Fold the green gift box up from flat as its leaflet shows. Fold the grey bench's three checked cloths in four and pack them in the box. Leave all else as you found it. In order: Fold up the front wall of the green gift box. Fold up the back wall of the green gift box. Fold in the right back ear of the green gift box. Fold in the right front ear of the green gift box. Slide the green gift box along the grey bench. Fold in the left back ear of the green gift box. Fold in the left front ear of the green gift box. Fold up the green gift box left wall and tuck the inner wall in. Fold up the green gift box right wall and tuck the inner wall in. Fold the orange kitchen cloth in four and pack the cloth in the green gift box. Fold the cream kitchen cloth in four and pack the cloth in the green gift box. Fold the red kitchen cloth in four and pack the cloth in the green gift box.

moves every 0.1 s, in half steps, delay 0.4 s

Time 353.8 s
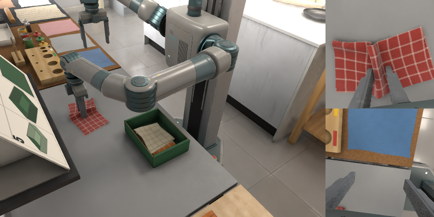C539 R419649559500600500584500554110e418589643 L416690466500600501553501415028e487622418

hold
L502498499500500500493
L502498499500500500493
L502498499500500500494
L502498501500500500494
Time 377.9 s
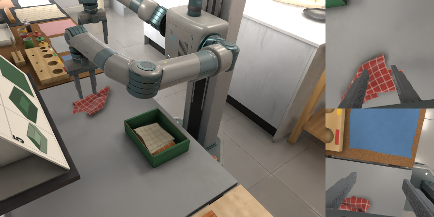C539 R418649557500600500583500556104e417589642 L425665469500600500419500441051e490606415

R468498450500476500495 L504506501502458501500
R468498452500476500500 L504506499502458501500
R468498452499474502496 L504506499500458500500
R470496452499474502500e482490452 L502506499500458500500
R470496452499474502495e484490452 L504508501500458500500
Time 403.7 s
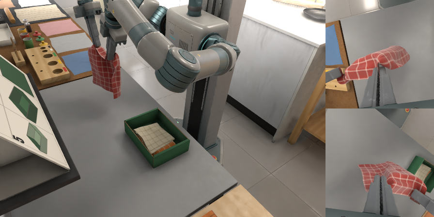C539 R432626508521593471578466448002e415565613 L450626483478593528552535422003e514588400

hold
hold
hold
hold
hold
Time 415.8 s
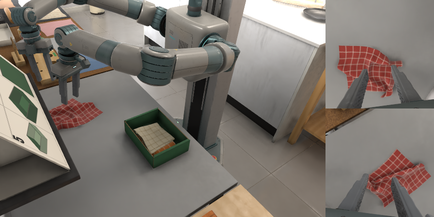C539 R378656485512599488599488499052e403585572 L413656450484599500454493412052e499591411

R526492509508470508500e508484492 L518494511496542491500
R526492509508472508500 L518494511496540491500
R526494509506474508500 L518494509496538491500
R525496507504476507500 L516496509498534491500e489500511
R521496506504480507500 L513498506498528493500
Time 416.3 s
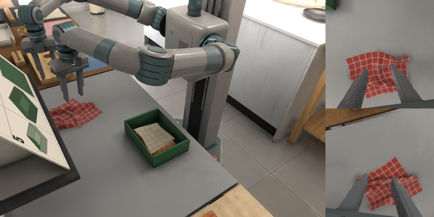C539 R383655487507600494598495520052e404582573 L416654453492600501428495431052e497591412

R515496504503484505500 L511498505499522496500
hold
hold
hold
R502510499500494500503 L504510501500496500503
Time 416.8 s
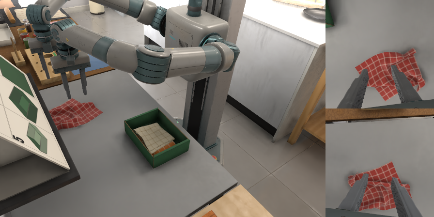C539 R387654489501600499592499539052e405579573 L419654455498600501412499453052e496591414

R503524497498488499510 L503524503501490502509
R504546493497478497500 L505544505503482503500
R505560491495470496507e485544496 L506558510505476504507
R507568489493466494500e483550495 L505568512507472504500
R508570488493464496507e485550496 L505572512507470504506
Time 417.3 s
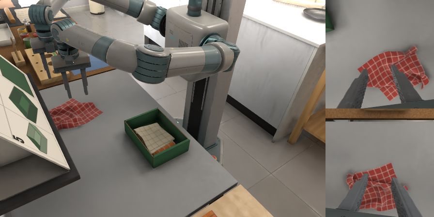C539 R388654489500600500590500543052e406579572 L420654455499600500410500457055e495591414

R508570488493464496500e483556493 L503570513507470506500
R508570486493466496500e486554490 L505570514507472506500
R507570483493470496500e487554486 L502570515505476505500
R509570482495474496500e489554478 L502570515505478504500
R509570482497480497500e492550477 L500570515503484503500
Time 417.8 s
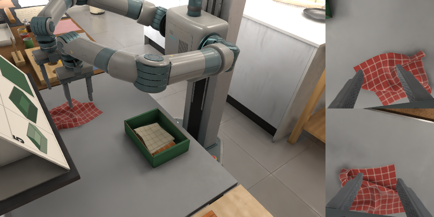C539 R389666487504600497580499561076e403587572 L421666457497600503418499443074e496598411

R508568488499486498500e494546478 L499568510504488501500
R506556493498492499500 L500558506
R505544497 L501544502
L502524501
R504510501
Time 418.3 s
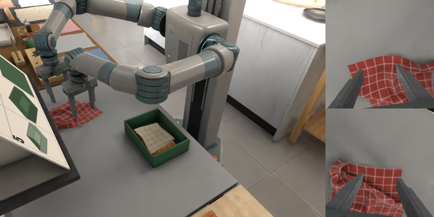C539 R390682483508600494564500577076e400597570 L421682460493600506430499429074e496607409

hold
R502500501
hold
hold
R503500503 L504500499
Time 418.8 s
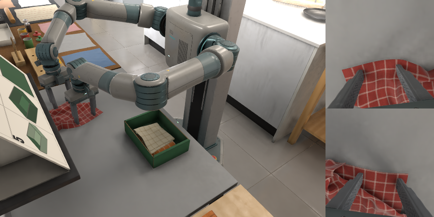C539 R391690482508599494562500579076e399602568 L420690460492599507432500427074e496612408

R504500507 L509502498
R506502514500502500500 L513502497
R509502521 L518502495
R510502525 L520502495
R511502528500502500500 L522502494
R512502530500504500500 L524502494
R512504530500506500500 L526504495
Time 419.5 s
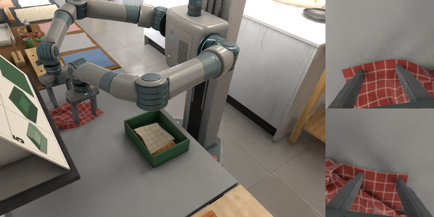C539 R392691483508599493562500578076e399602569 L421690460492599507432500427074e496612408

R514504531500506500500 L528504497
R514504531501506498500 L527504499
R516502531 L527504501
R517504529500506500500 L526504503
R519504528 L525504507
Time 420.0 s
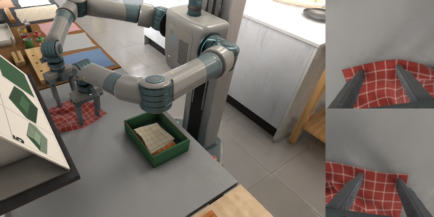C539 R393691489508599493564500577076e398602575 L426691459492599507432500427074e499612405

R522502527502504501500 L525504509
R522502525 L525504509
R523502523501502498500 L525504509
R525502523 L524504511
R523502521500502500500 L524504511
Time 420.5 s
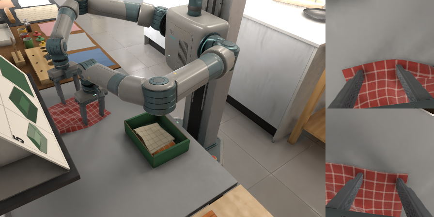C539 R397691495508599493567500574076e398601581 L430691460492599507432500427074e502612403

R522502518500502500500 L522502512
R519502514 L518502509
R514502510 L512504508
hold
R505502504
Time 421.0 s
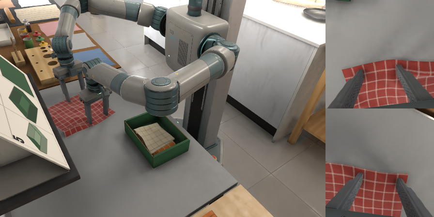C539 R401691499507599493568500574076e398600586 L435691462492599507432500427074e504611402

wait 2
R502494501502502501500 L504498501
R500488500504502501493 L502492501499500498495
R498480493503500503500 L498484499497500497500
R494476484505498505494 L493478496495502495490
R488478474505498505500 L488476492495506495494
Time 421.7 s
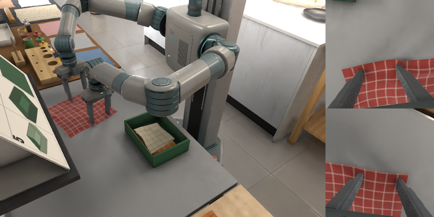C539 R403691501508599493568500573076e398600588 L436691462492599507432500427074e504611401

R484482467505498505495 L480480488493508494494
R481490464505498505500 L477486485493508494500
R481496462505498505496 L475492487495508495496
R481502462505498505500 L475500487495508495500
R483506464503498505500e506502448 L475508487495508496500
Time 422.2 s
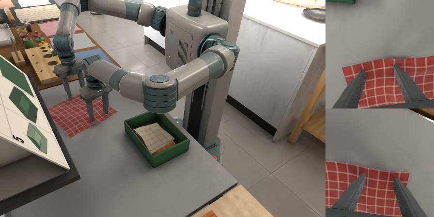C539 R402687499505600496568499573063e399598584 L435688462495600505431500428063e502609403

R486510469503498505500e505504458 L478514488496508499500
R488516476501498504500 L486518490496506499500
R494516484 L493518494
R496518493499498502497 L497516497498502499497
R499512498500500500497 L500510500
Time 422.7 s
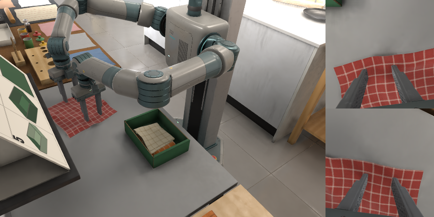C539 R397687491502600500567499574054e399598574 L430687459500600501426501432054e497609407

R502506501500500500500
L502500501
hold
hold
hold
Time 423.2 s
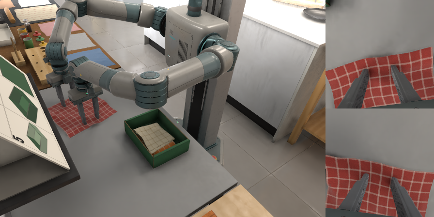C539 R395691487501600500566499575051e400599569 L427691458501600500424500435051e496611409

hold
R502500501
L502502501
R502502501 L502504501
L502506501
R502504501500500500490 L502506501500500500490
R502504501500500500490 L502504501500500500490
L502504501500500500490
hold
R502502501500500500493 L502504501500500500493
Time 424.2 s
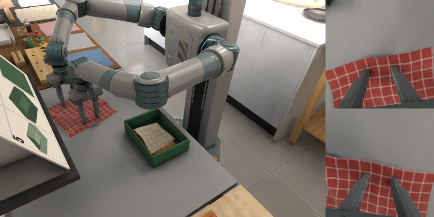C539 R395691487500600500566500575051e400600569 L427691458500600500424500434051e495611409

hold
hold
R502504501
R502504501500500500493 L502504501500500500492
R502502501
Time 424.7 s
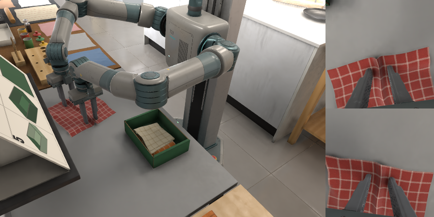C539 R395691487500600500566500575034e400600569 L427691458500600500424500434035e495611409

hold
hold
R502504501500500500493 L502502499500500500493
hold
R502502501 L502504499
hold
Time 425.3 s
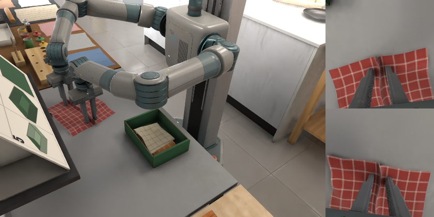C539 R395691487500600500566500575028e400600569 L427691458500600500425500434027e495611409

R502502501500500500492 L502504501500500500493
R502504501
hold
hold
R502502501500500500493 L502504501500500500493
R502502501500500500493 L502504501500500500493
